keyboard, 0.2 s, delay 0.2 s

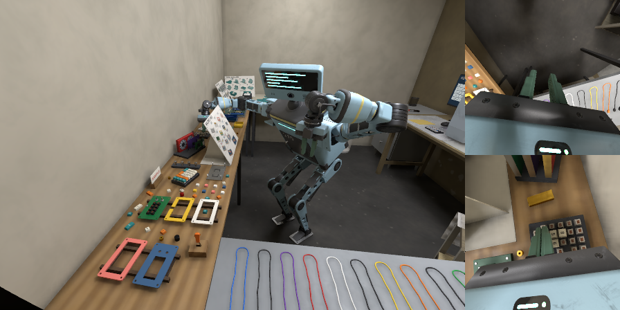R -230 587 1551, -8 78 -62, -99 1 13, 0. L 308 394 778, 1 100 1, 76 0 -65, 26. Base. Camera 645, 0 46 89, 100 1 0

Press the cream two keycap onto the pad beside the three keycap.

R> f6 x1
